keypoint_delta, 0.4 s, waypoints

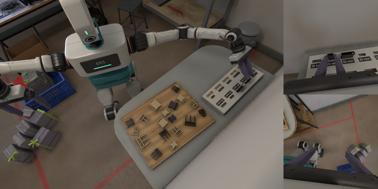R -589 601 289, 0 100 0, -97 0 -23, 128. L 546 764 522, 46 70 -55, -77 0 -64, 27. Base. Camera 833, -9 87 49, 99 11 0

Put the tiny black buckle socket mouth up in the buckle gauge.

R500500500 L499509499523500519481500484 B500500500
